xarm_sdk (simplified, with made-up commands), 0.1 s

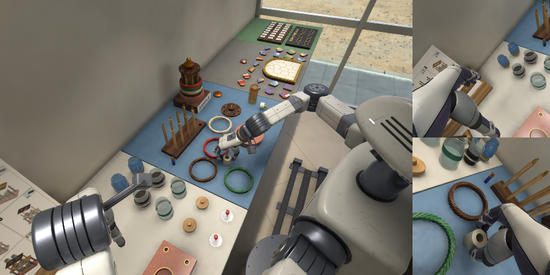R 486 -6 43, 0 0 -100, 78 63 0, 41, tips 15 18 124, 23 74 126, 6 74 125, -10 40 66, -22 39 60. L 411 471 329, 0 0 -100, -100 0 0, 96, tips 15 12 123, 21 -106 124, 4 -106 125, -13 -107 122, -28 -104 102. Base. Camera 122 426 792, 51 -44 -74, -68 -73 -3
right.set_servo_cartesian([485.9, -5.6, 43.5, 180.0, 0.0, 128.8])
right.set_gripper_position(361)
right.move_thumb(15.4, 18.0, 124.4)
right.move_index(23.4, 73.5, 125.7)
right.move_middle(6.2, 74.1, 125.4)
right.move_ring(-10.1, 40.0, 66.4)
right.move_little(-21.6, 39.2, 59.9)
left.set_servo_cartesian([411.2, 470.7, 329.3, 180.0, 0.0, -90.0])
left.set_gripper_position(850)
left.move_thumb(15.0, 12.0, 123.1)
left.move_index(21.1, -105.6, 124.2)
left.move_middle(4.0, -106.2, 125.3)
left.move_ring(-12.6, -106.9, 121.5)
left.move_little(-28.2, -104.4, 102.2)
base.move(0.0, 0.0, 0.0)

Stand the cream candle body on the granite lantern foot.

right.set_servo_cartesian([486.0, -5.7, 39.5, 179.8, 0.1, 128.7])
right.set_gripper_position(289)
right.move_thumb(15.4, 22.0, 124.4)
right.move_index(23.4, 67.5, 125.7)
right.move_middle(6.2, 69.1, 125.4)
right.move_ring(-10.1, 40.0, 66.5)
right.move_little(-21.3, 39.2, 60.0)
left.set_servo_cartesian([411.1, 470.7, 329.4, 180.0, 0.0, -90.0])
base.move(0.0, 0.1, 0.0)
